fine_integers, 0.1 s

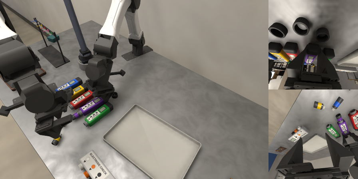R 402 -268 142, 16 25 -95, -92 38 -6, 75. L 283 -49 16, 5 -40 -92, 99 11 0, 34. Camera 790 -237 620, -57 40 -72, 58 82 0
40197,-26841,14178,-15965,23709,1700,7500,28345,-4873,1635,18669,20947,-3904,3426

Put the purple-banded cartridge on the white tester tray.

40321,-25815,14540,-16483,23166,1848,4601,28247,-4708,3042,18782,21035,-3864,2426
